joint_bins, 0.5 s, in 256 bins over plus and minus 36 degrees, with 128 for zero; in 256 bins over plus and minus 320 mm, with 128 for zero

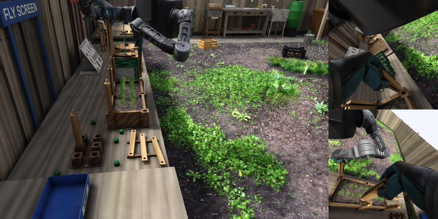R joints 91 26 -61 84 116 -95 -46, 485 -34 1276, 2 0 -100, -37 93 -1, 22, tips 16 27 124, 24 65 125, 6 64 125, -10 42 56. L joints 56 28 -67 131 97 -86 -40, 217 -9 1055, -3 2 -100, 75 67 -1, 22, tips 14 -26 124, 23 -63 126, 7 -64 125, -11 -43 55. Torso joints 405. Base. Camera 1572 1035 1481, -75 -46 -47, -53 85 2

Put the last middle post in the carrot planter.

128 128 128 128 128 128 128 19 128 128 128 128 128 128 128 128 128 128 128 128 121 133 122 127 117 133 122 19 128 128 128 128 128 128 128 128 128 128 128 128 128 128 128 128
